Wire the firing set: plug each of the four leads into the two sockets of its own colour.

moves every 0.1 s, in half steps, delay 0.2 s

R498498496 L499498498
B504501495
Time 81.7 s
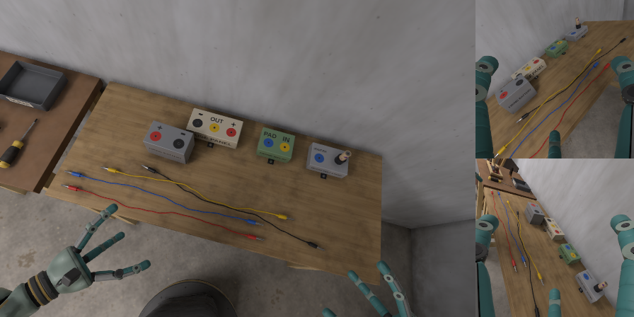C569 R573642231440517578580502560142t500418647i571541647m429541647e601693152 L448661259575529559565484426142t500582647i571459647m429459647e355688201

B514505483
R498496501 L497498499 B527509467
B540513451
B550515440
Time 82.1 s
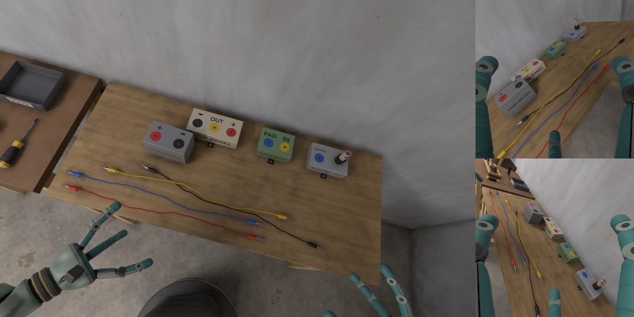C569 R575642230442517580581502558142t500418647i571541647m429541647e600693152 L451661261577529557563485424142t500582647i571459647m429459647e355688205

B557516433
B557516432
B553515436
B545513445
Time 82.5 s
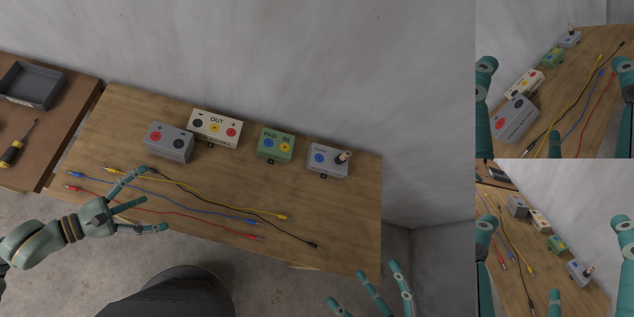C569 R578642233454518587589502546142t500418647i571541647m429541647e592693150 L459661281584529546551484416142t500582647i571459647m429459647e357688240

B534510458
B520506475
hold
hold
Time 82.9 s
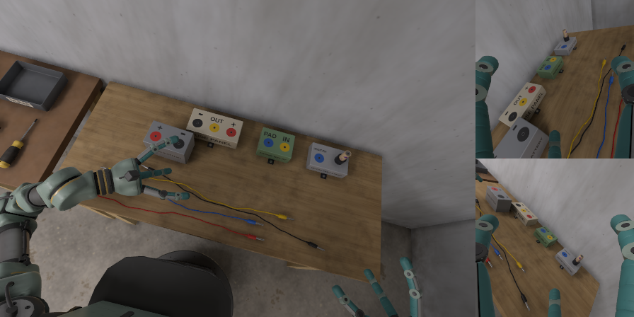C569 R583642235469518594595502531142t500418647i571541647m429541647e584693150 L474662302590530531537484408142t500582647i571459647m429459647e366688276

R499498492
hold
hold
hold
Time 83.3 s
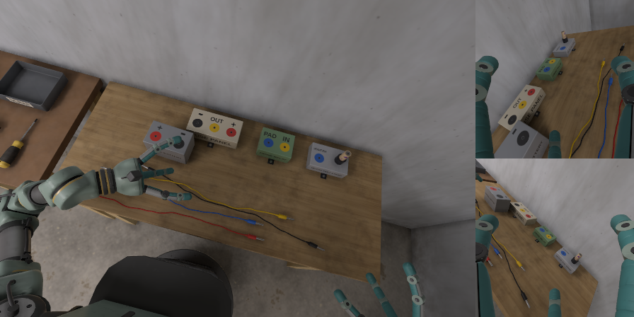C569 R583642233470517594595502530142t500418647i571541647m429541647e583693150 L475661301591529531536485408142t500582647i571459647m429459647e367688279

hold
hold
hold
hold
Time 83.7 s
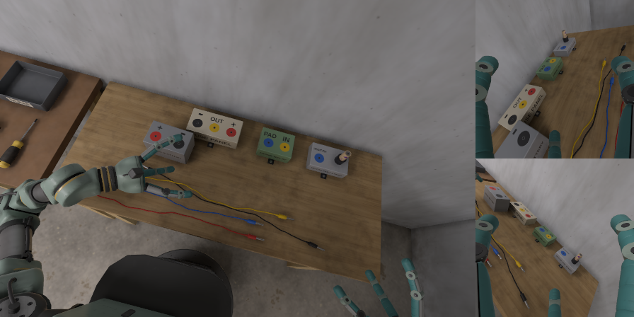C569 R584642234470518594595502530142t500418647i571541647m429541647e583693150 L475662302591529530536484408142t500582647i571459647m429459647e368688280

hold
hold
R487500506499498512500t500507500i494496500m506496500 L491498504495496502500t500492500i493504500m507504500
R477502512496494526500t500512500i490494500m510494500 L484498509492492506500t500488500i489506500m511506500
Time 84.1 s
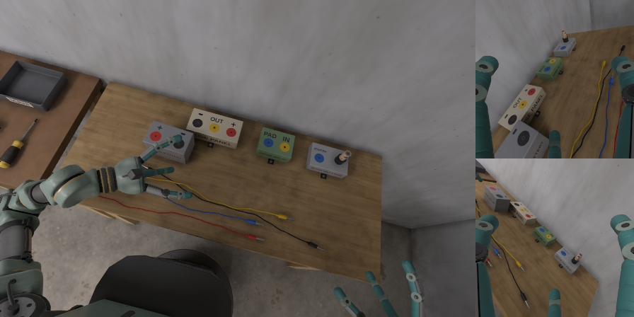C569 R584642234470517594595502530142t500418647i571541647m429541647e583693150 L475661302591529531536484408142t500582647i571459647m429459647e368688280

R466506522493490538500t500511500i490494500m510494500 L479498518486486508500t500489500i490506500m510506500
R459506531490486546500t500509499i491495499m509495499 L476500524483482510500t500491500i491505500m509505500
R453504543488484553500t500506500i491495500m509495500 L472502532478476510500t500494500i490506500m510506500
R447500549485482559500t500505500i490495500m510495500 L466504537474472511500t500495500i490506500m510506500
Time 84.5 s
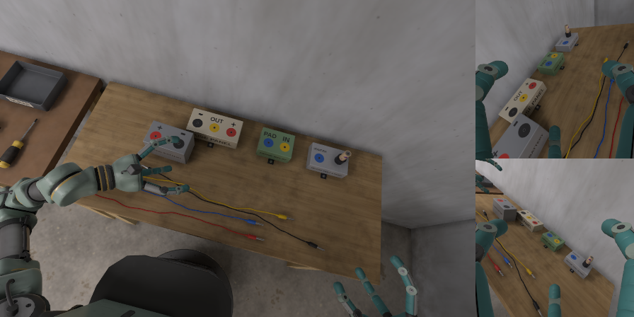C569 R581643236465515592593514533126t500429647i562535647m438535647e583694152 L473662304588533533540481410126t500571647i561465647m439465647e367686281

R444494555479480562500t500506500i490494500m510494500 L464504538472470510500t500495500i491505500m509505500
R438488558475476561500t500507500i490494500m510494500 L463502536471468508500t500493500i490506500m510506500
R435482557471476559500t500508500i490494500m510494500 L463504534467464506500t500492500i490506500m510506500
R435476557468476556500t500508500i490494500m510494500 L461504535467460504500t500492500i490506500m510506500
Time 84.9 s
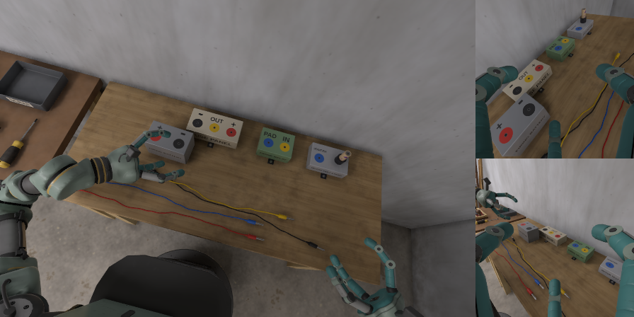C569 R572643244451509587579548539105t500436647i551530647m449530647e585696158 L468663310580544540555471422105t500564647i551471647m449471647e366681284

R433470556464476553500t500508500i490494500m510494500 L462506532466458502500t500492500i490506500m510506500
R432466558459474551500t500508500i490494500m510494500 L463506530466458502500t500492500i490506500m510506500
R431462557455476546500t500509500i489494500m511494500 L466508526465458500500t500492500i489506500m511506500
R430460555451478541500t500510500i489494500m511494500 L467510523467456499500t500491500i489506500m511506500
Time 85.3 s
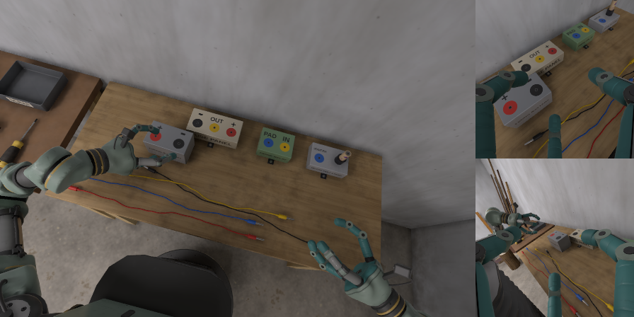C569 R558639256434505575547581535078t500447647i538522647m462522647e591692167 L460665317567556548573458447078t500553647i538478647m462478647e365675286

R432460550447482534500t500512500i489494500m511494500 L471512517468456497500t500489500i489506500m511506500
R433462547448484530500t500512500i489494500m511494500 L473512514470458496500t500488500i489506500m511506500
R441466539450488524500t500512500i495497500m505497500 L478510510472462497500t500487500i495503500m505503500
R447470534454492520500t500512500i495497500m505497500 L481510506477466497500t500487500i495503500m505503500e500472511
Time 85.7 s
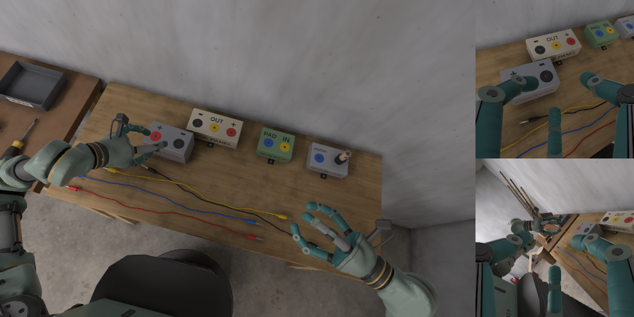C569 R546633266423510563521597511051t500459647i526515647m474515647e602677177 L455667322554566552583449478052t500542647i526485647m474485647e366670289

R456474528458496514500t500513500e521432557 L485510505479470498500t500487500e495466509
R455476526459498511500t500506498i490494496m510494496e510458577 L486510502481470497500t500493498i489506496m511506496e492464508
R451478528454502509500t500502500i499499500m502499500e503474595 L486512502479470498500t500497499i499501499m501501499e495466509
R446478532449504509500t500505499i494497498m506497498e497474608 L487514501479466496500t500497500e500466509
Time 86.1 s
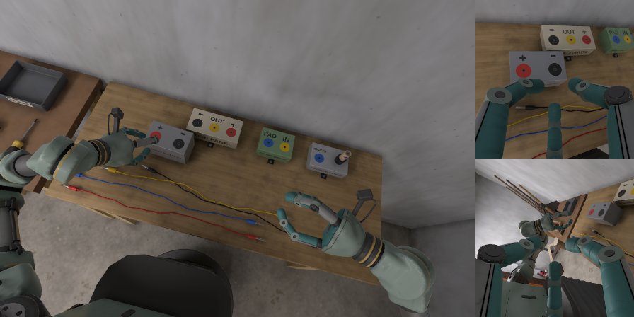C569 R538629272419516556510599487034t500472647i521512647m479512647e608658185 L452669323546572552584446501034t500528647i520488647m480488647e366666291

R443480534443506510500t500515495i486492492m514492492 L486518502477462497500e505464511
R437482536436510509500t500501500i500501500m499500500 L485520500474456496500i502499501m498499501e503462512
R436488537431516506500t500498501i506503502m494503502 L484524498472450497500e511458515
R434494540429524503500 L484526494472446497500e514456516
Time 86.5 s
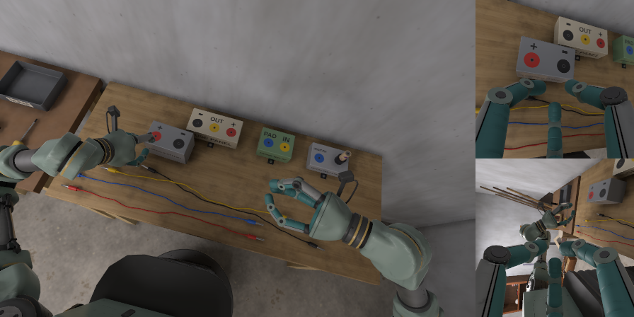C569 R528626278418529549503588453010t500484644i510506642m491506642e608654203 L449673324535579550580447528028t500523647i519489646m481489646e366660292

R438502538428530501500 L485530491474442501500e520456520
R440510537428536499500 L484530489477442502500e519456518
R444520536429540498500 L486530489479440503500e526456519
R447528534434544494500 L485528487484440503500e528458518
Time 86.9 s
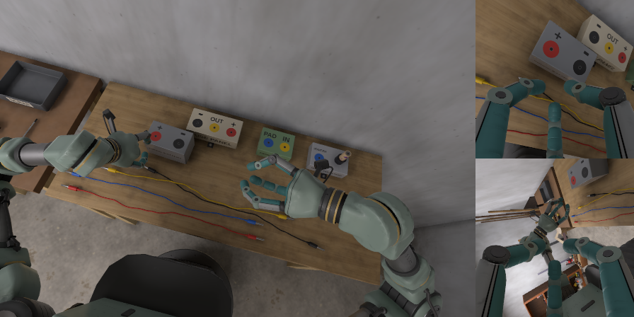C569 R518626284423546544495565424026t500478646i518510646m482510646e603644223 L446678324522586546566452557028t500522647i519489646m481489646e368652295

R452538530440546492500 L483530486486440504500e530464518
R459544527443546490500 L481530487490442507500e527462517
R463548525447548488500 L478526486492442508500e530462518
R468554523449550488500 L476524486495438509500e532458514
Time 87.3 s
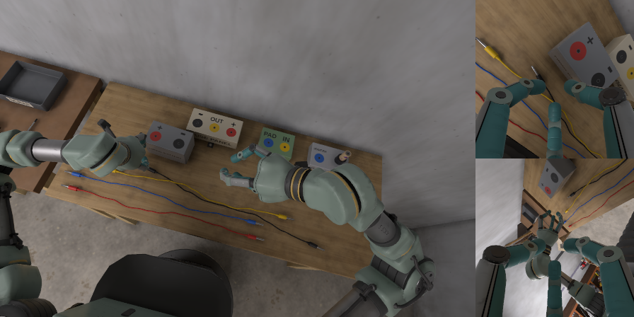C569 R508633291437568538471525408027t500478646i519511646m481511646e595633238 L443685321502591541537462584028t500522647i519489646m481489646e372645298

R471564519452552484500 L472528486498436510500e532466514
R476572515453554482500 L470528487500436511500e534468513
R480574513458556479500 L467522489505438511500e531464510
R484578509462556478500 L465522489509440511500e528470509
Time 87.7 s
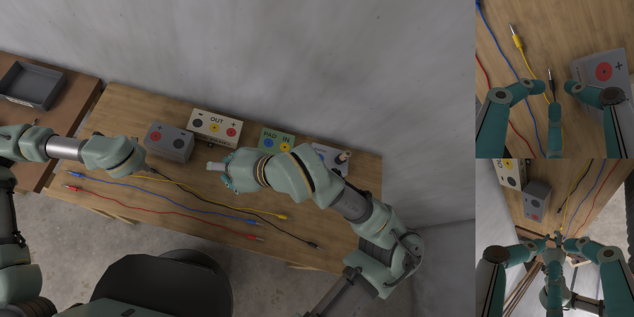C569 R503644295454584531445500417027t500478646i519511646m481511646e587627248 L438690319483592535505466594028t500522647i519489646m481489646e377638300

R489584505465554476500 L460522489511440510500e525472507
R494584501468554472500 L459520492514440511500e525474507
R500586496472552471500 L455520492516440511500e521472504
R503584492476550469500 L455520492517442510500e517480504
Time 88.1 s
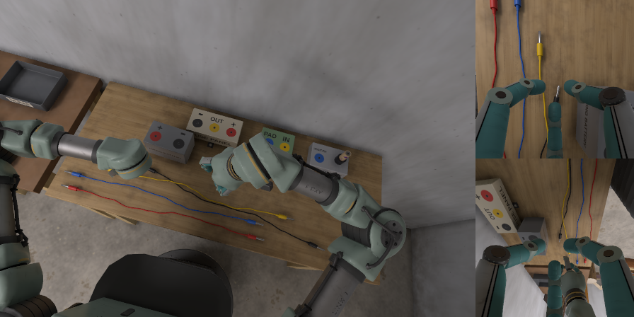C569 R501658297476595521420493441027t500478646i519511646m481511646e577623257 L431694317465589530473460588028t500522647i519489646m481489646e382632302

R508584488478548470500 L451518493518444507500e509484500
R511584484482546469500 L449518494520446506500e502488499
R516586478483544466500 L447520495521446504500e492496497
R520588476486544463500 L445522494521446504500
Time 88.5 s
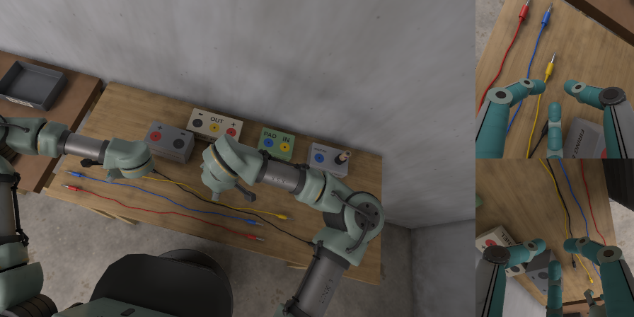C569 R502674296499600510405502469027t500478646i519511646m481511646e568624264 L422698316450583524448449569028t500522647i519489646m481489646e384628302

R524588470488542462500 L442524493521448502500
R529586467491542460500 L440526492518450501500e467522490
R533584461494540457500 L441526491517454499500e467518489
R538582457497538453500 L446524491514458496500e463518486
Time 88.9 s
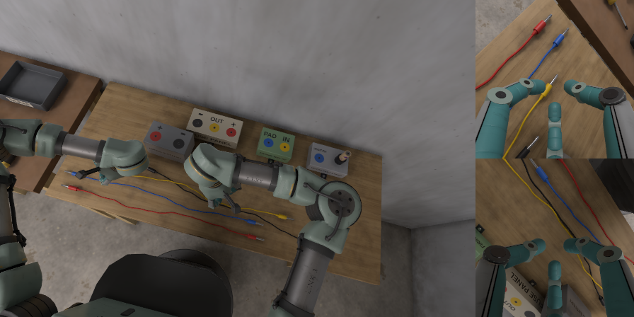C569 R507690292523597498403522494027t500478646i519511646m481511646e560628269 L411702315442580516431441541028t500522647i519489646m481489646e382628302

R538572457499532457500 L452522491512464497500
R534558463499524463500 L461520491509470496500
R528542470501518473500 L468516492507476497500
R522530475501512478500 L475512493507480497500
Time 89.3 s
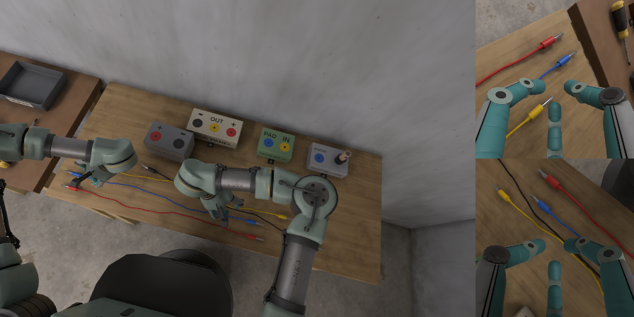C569 R514704285546588488413548514027t500478646i519511646m481511646e553634273 L402707314440580508422440517028t500522647i519489646m481489646e374631299

R516520482502508486500 L482508495505486498500
R509510490500504491500 L491502495
hold
hold
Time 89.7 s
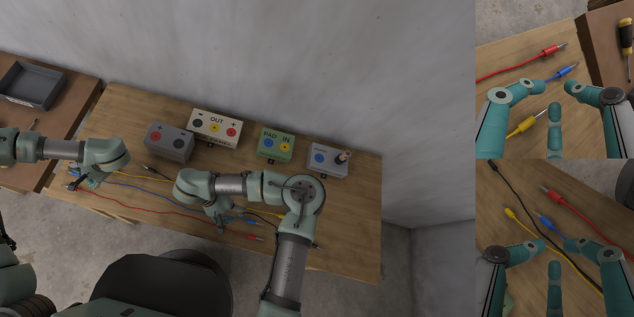C569 R517709281556581485421558520027t500478646i519511646m481511646e549637275 L397710313441581504420441507028t500522647i519489646m481489646e369635296

R503496497
hold
hold
L501496497
R502496495 L503494497
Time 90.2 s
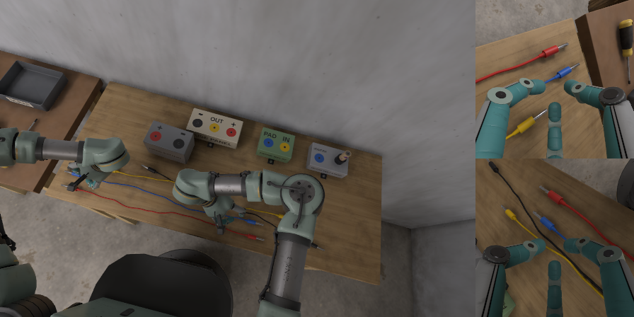C569 R518710281557581485422559521027t500478646i519511646m481511646e549638275 L397710313441581504419441506028t500522647i519489646m481489646e369635296

hold
hold
hold
Lt500501500i494503500m506503500
hold
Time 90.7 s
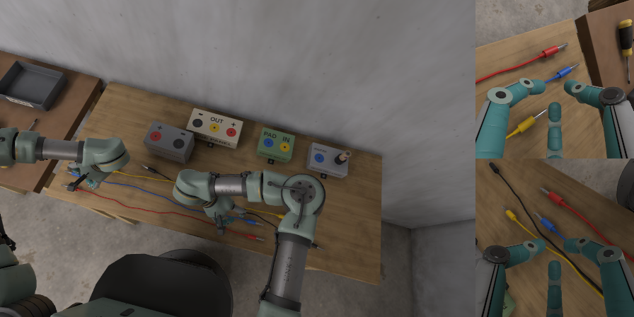C569 R518709280557581485422559521027t500478646i519511646m481511646e549637275 L397710313441581504419441506028t500522647i519489646m481489646e369635296

hold
hold
hold
hold
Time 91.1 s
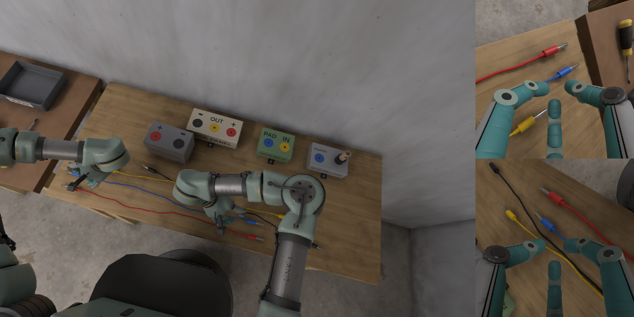C569 R518709280557581485422559521027t500478646i519511646m481511646e549637275 L397710313441581504419441506020t500523647i514492647m486492647e369635296

hold
hold
hold
Rt500499500i495497500m505497500
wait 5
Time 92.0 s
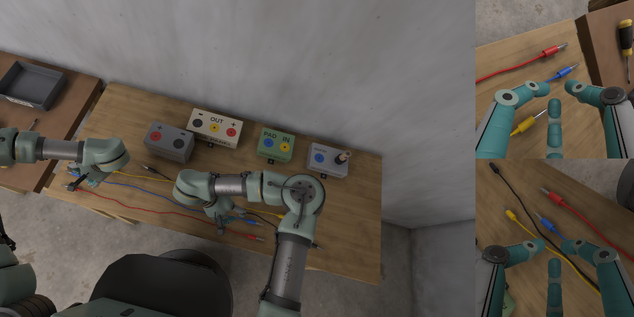C569 R518710280557581485422559521021t500477646i515508646m486508646e549637275 L397710313441581504419441506020t500523647i513492646m487492646e369635296

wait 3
R513510494498500496500 L490508498500500504500
R522524490497500493500 L478522501501500508500
R534540487497500488500 L467538504501500513500
R536546487496500486500 L466546506502502514500
R536546487496498486500 L467544506500502515500
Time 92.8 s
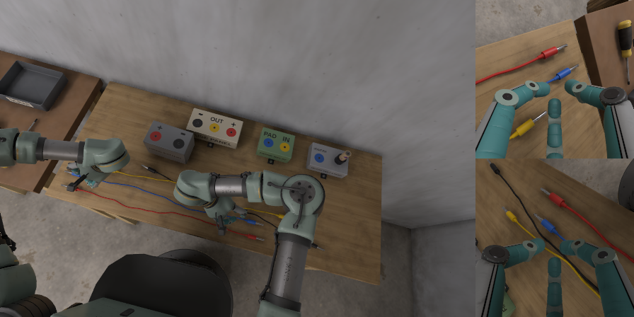C569 R520711280559579484423561521020t500477646i514508646m486508646e549638275 L396711313440580504421439506020t500523647i513492646m487492646e369635296

R530542489497498488500 L474540505501502513500
R523532492 L479532503501500508500
R516526493 L485524500
R511514495 L491512500
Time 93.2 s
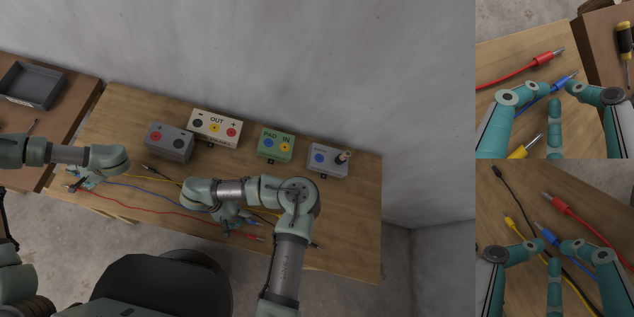C569 R526719278565574483428567519020t500477646i514508646m486508646e549643275 L389719315433574505426433506020t500523647i513492646m487492646e370640297

hold
Ri500501501m500501501 Lm499499501
hold
Ri500502502m500502502 Li501497502m498497502
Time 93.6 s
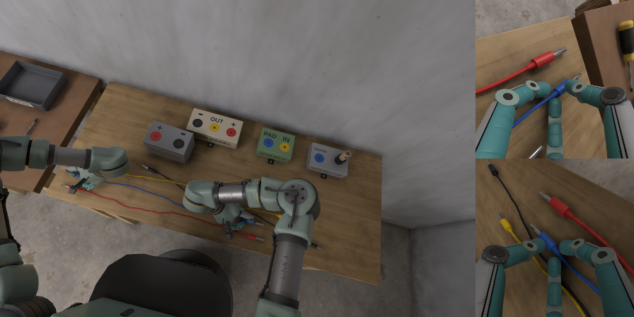C569 R528723277566573483429568519019t500477646i513507646m487507646e549646275 L387723315432573505427432506019t500523647i513493646m487493646e370642297

Ri500503503m500503503 Li502497502m497496502
Ri500504503m499504503 Li487506495m512506495
Ri501505502m499505502 Li480511486m519510487
Lm518510488
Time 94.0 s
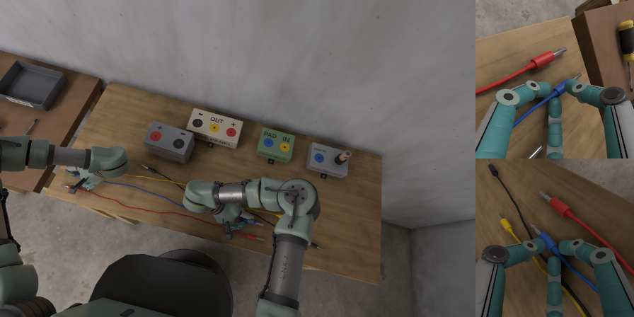C569 R528723277566573483429568519018t500477646i513507647m487507647e549646275 L387723315432573505427432506018t500523647i513493646m487493646e370642297

R503502497 Li485506489m514505490
Li486501493m513500494
R503502497500500500500
Li487500493m512499494
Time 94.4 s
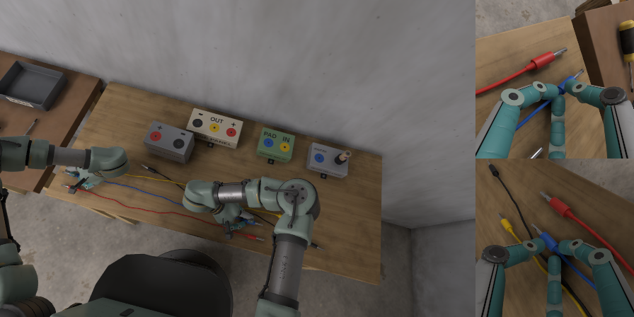C569 R528723277566573483429568519018t500477646i513507648m488507648e549646275 L387723315432573505427432506010t500523647i507501642m492501642e370642297

hold
hold
hold
Ri488494494m512494494
Ri483491489m517491489
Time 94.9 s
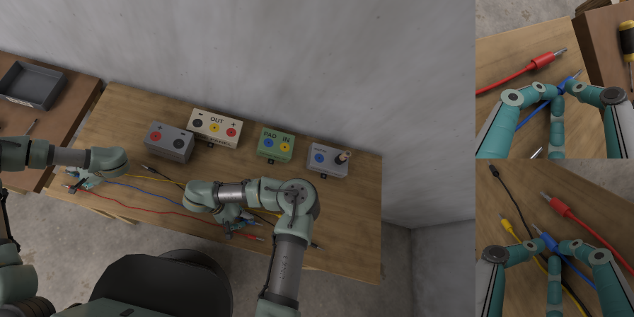C569 R528722277566573483429568519018t500477646i513507648m487507648e549646275 L387723315432573505427432506010t500523647i507499643m492499643e370642297

Ri485491490m515491490
Ri488495492m512495492
Ri489499494m511499494
Ri489501495m511500495
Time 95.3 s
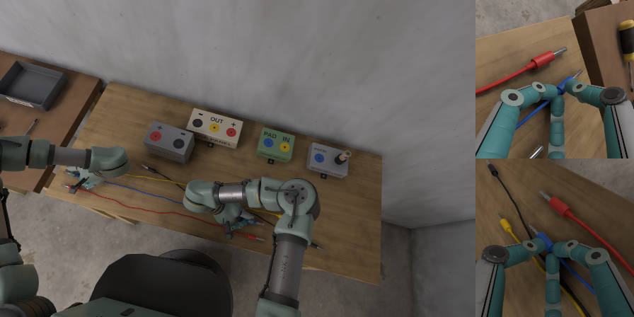C569 R528723277566573483429568519010t500477646i508501644m492501644e549646275 L387723315432573505427432506010t500523647i507499643m492499643e370642297

hold
Ri489500495
hold
hold
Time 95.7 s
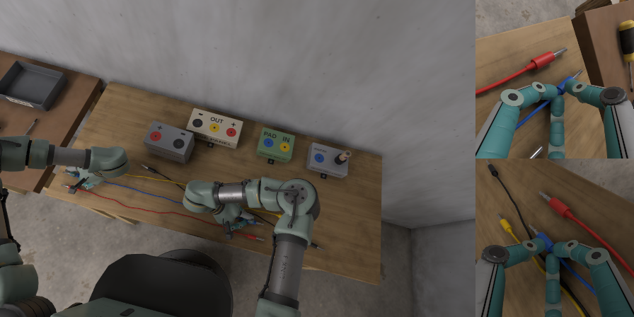C569 R528723277566573483429568519010t500477646i508501644m492501644e549646275 L387723315432573505427432506010t500523647i507499643m492499643e370642297

R501486497 L503480497501500497500
R503472497502502504500 L505458496500498496500
R503454497506504508500 L509430496501496488500
R505444498510506513500 L514410496502494484500
R507432497514510516500 L522386499503492477500
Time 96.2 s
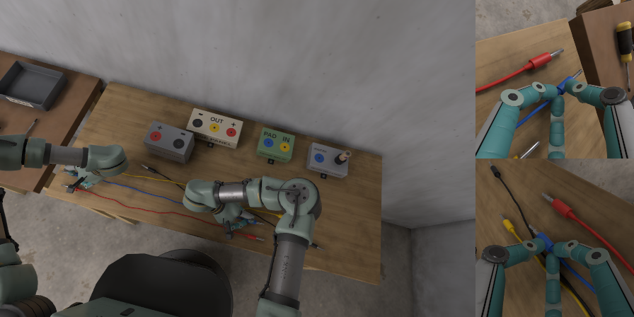C569 R528721277566573483429568519010t500477646i508501644m492501644e550645275 L387721315433574505426433505010t500523647i507499643m492499643e369641296

R508422499515512520500 L529370502503492472500
R511410500517514523500 L546362506502490469500
R515402504520514526500 L564364511502490469500
R523394507521514528500 L587374519503490468500
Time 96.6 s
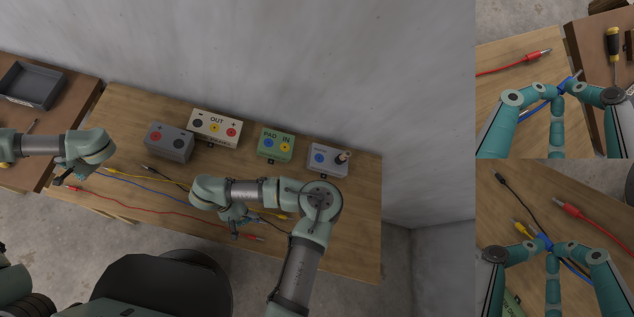C569 R529709277556582485424558529010t500477646i508501644m492501644e558637271 L392700315445583503417445501010t500523647i507499643m492499643e362630292

R529392511524516529500 L605388526503490468500
R539394518524516529500 L622410529503488466500
R546398526524516529500 L631428534503488466500
R558410538522516530500 L639446537503488466500
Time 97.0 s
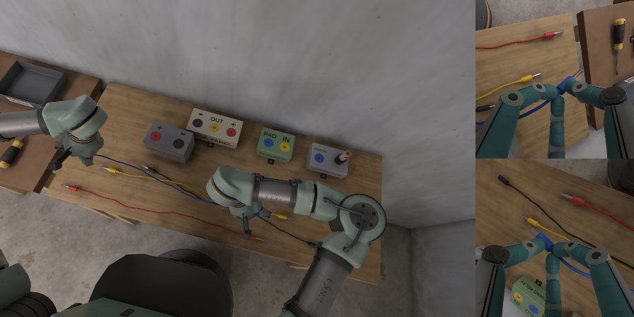C569 R532691280540591493418539542010t500477646i508501644m492501644e572627262 L408679319462593502407462494010t500523647i507499643m492499643e364620291

R568422544522516530500 L641458538503490466500
R580438552522518530500 L646470538504490465500
R586452556524516529500 L646476538504490465500
R589466559524516531500 L646484538504490465500
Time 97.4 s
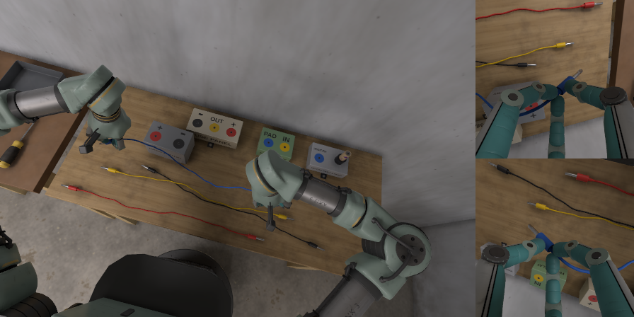C569 R542676287522597502418517554010t500477646i508501644m492501644e586622248 L433669326482598501402482487010t500523647i507499643m492499643e377619297

R590478561524516531500 L645488537504490465500
R591486563524518529500 L645494537504490465500
R592494564524516529500 L645498537504488465500
R592502564526516528500 L645502537504488463500
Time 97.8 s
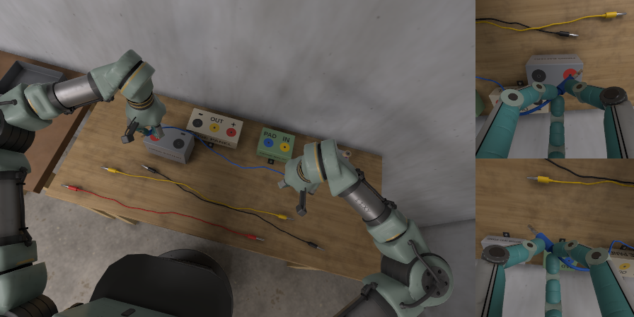C569 R555670297506599514422496563010t500477646i508501644m492501644e596625236 L456667333500600502402500482010t500523647i507499643m492499643e392623304

R589508563526516530500 L644506535504490463500
R588514562524518529500 L646508534504490465500
R587520562524518529500 L646512534504490465500
R583526560524516529500 L645516532504488465500
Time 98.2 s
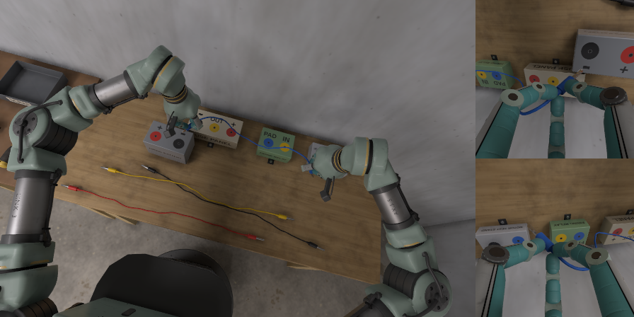C569 R571671309490596528432473568010t500477646i508501644m492501644e601633229 L483667340521598505406521475010t500523647i507499643m492499643e409630308

R580530557523516527500 L643522531506488464500
R571534552522514525500 L641526527506488464500
R562536547521514523500 L640532526504490465500
R553540540518512521500 L632536521505490467500
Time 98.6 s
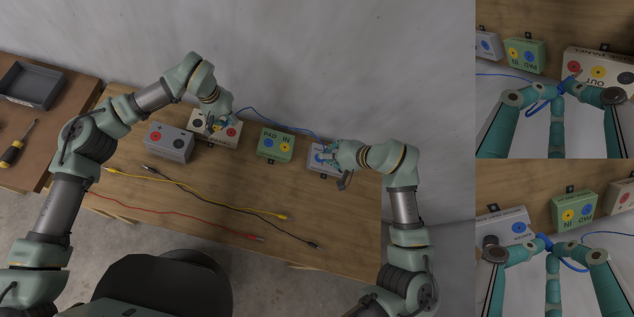C569 R588676322476587543447450569010t500477646i508501644m492501644e602642227 L513671347542590509415543469010t500523647i507499643m492499643e428638307

R546542534517512519500 L620540515504490470500
R535544526514510518500 L604544507506490473500
R526544519514510516500 L585548500505492476500
R515540515512508512500 L563550490506494478500
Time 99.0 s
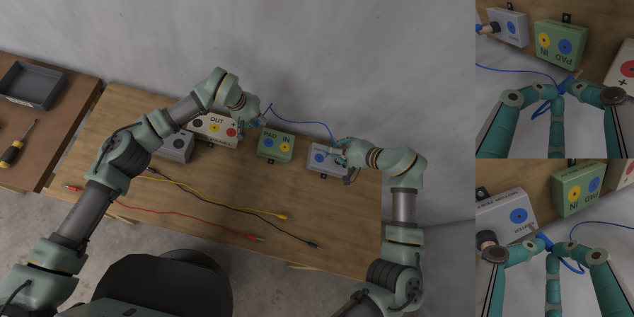C569 R598683330468578554460437567010t500477646i508501644m492501644e600649230 L538677351558580513427558465010t500523647i507499643m492499643e445646303

R510536509509508511500 L541550484505496481500
R502528505508504508500 L520544480502496486500
R499522503504504505500 L506534480
R498512501 L498520486500498496500
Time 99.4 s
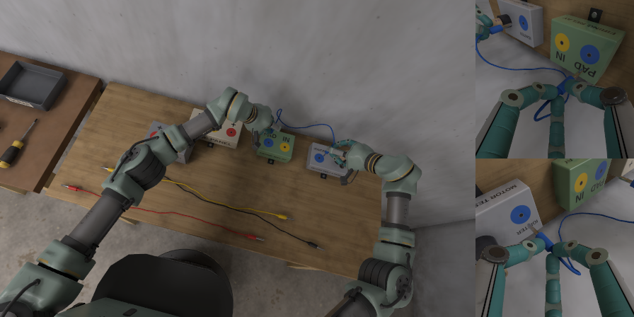C569 R602691333465571561469430564010t500477646i508501644m492501644e599655230 L550687349567572517436568464010t500523647i507499642m492499643e453655298

R497504497
hold
hold
L496496495
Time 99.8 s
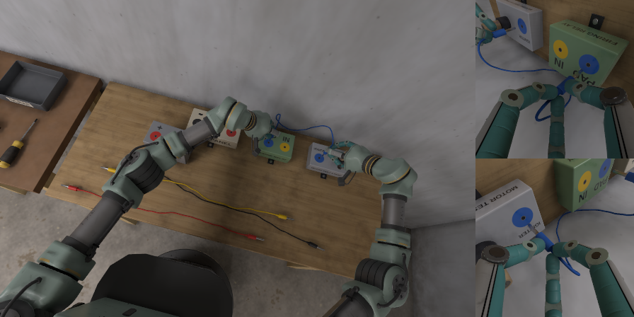C569 R602694334464570562471428563010t500477646i508501644m492501644e598658230 L550691348569570518439570463010t500523647i507499642m492499643e452661298

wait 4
R495496498 L494496496
R493494499 L492496497
R491494500
hold
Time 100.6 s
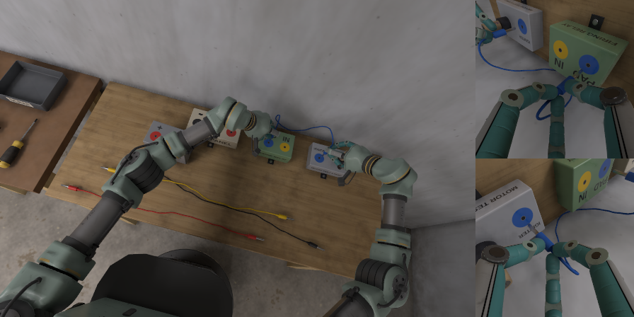C569 R602694334464570562471428563010t500477646i508501644m492501644e598658230 L550691348569570518438570463010t500523647i507499642m492499643e451661298

hold
L496496495
hold
R496500495502498499500 L496500495502502499500
R498510495504498500500 L498510496506504499500
R499522494506498499500 L500520496508508499500
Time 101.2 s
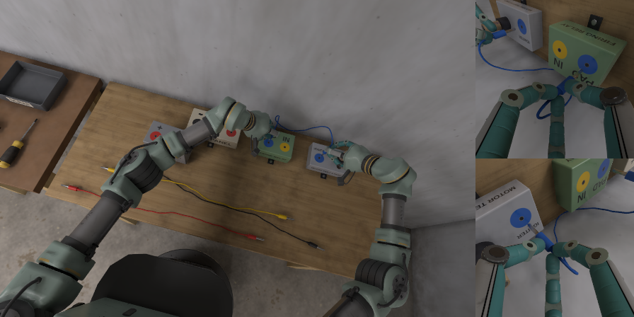C569 R601693334464570562471428563010t500477646i508501644m492501644e598658230 L550691347569570518438570463010t500523647i507499642m492499643e451661298

R500524496 L500522496
R498520496 L498518496
R497516497 L497516497
R497516497 L497516497
